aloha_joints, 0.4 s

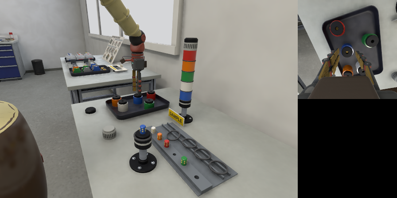R joints -5 45 22 64 0 49 39, 751 69 85, -1 0 -100, -56 -83 0, 60. Torso joints 208. Camera 93 -549 405, 71 58 -39, 63 -77 1
[-0.093, 0.786, 0.380, 1.120, 0.007, 0.856, 0.685, 0.45, 0.208]

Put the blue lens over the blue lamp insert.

[-0.094, 0.812, 0.387, 1.107, 0.007, 0.836, 0.686, 0.45, 0.208]
